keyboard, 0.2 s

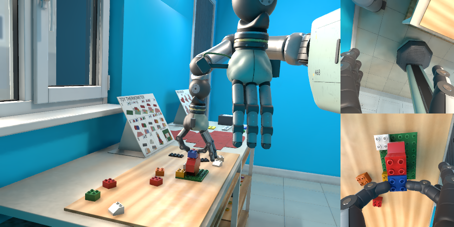R 96 275 1103, -5 100 1, 95 4 -32, 25, tips 0 -21 130, 23 79 145, 0 22 130, -23 78 145. L 142 94 565, 0 100 0, 6 0 100, 126, tips 0 76 145, 23 -74 147, 0 -74 147, -23 -74 147. Base. Camera 373, 1 12 99, 100 -5 0

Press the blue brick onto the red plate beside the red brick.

R> a1 x15
